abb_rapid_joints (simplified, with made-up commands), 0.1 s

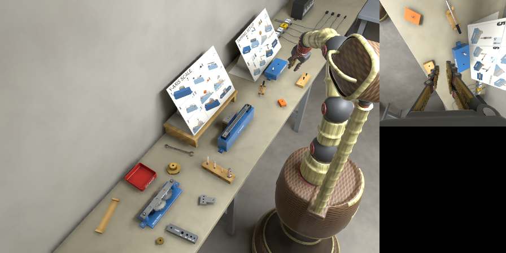R joints 61 6 27 92 4 32 48, 359 -563 181, 22 -32 -92, 90 -30 32, 20. Torso joints 172. Base. Camera 13 1050 1472, 38 -54 -75, -86 -51 -7
MoveAbsJ [60.6,6.1,26.6,92.2,3.5,32.5,47.6], v10, fine, tool0;
g_MoveTo 20.1;
Set_torso [171.6];
Set_base [0.0,0.0,0.0];

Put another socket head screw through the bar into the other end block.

MoveAbsJ [64.1,13.5,24.3,84.3,1.8,38.1,30.3], v400, fine, tool0;
Set_base [0.0,0.1,0.0];
